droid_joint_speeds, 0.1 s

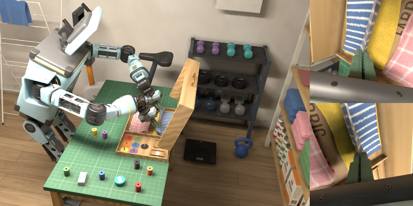R joints 106 20 -98 82 50 -64 -16, 660 -80 57, 58 2 -82, 82 -1 58, 2. L joints 108 23 -99 85 -130 65 -16, 657 102 61, 58 1 -82, -82 0 -58, 2. Torso joints 426. Base. Camera 849 -1573 1280, -11 81 -57, 98 17 4

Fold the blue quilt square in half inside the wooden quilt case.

[-0.11, 0.10, -0.05, 0.30, -0.21, -0.07, 0.25, 1.00, -0.09, 0.09, -0.06, 0.29, -0.19, 0.07, 0.25, 0.96, 0.000, 0.000, 0.000, 0.00]
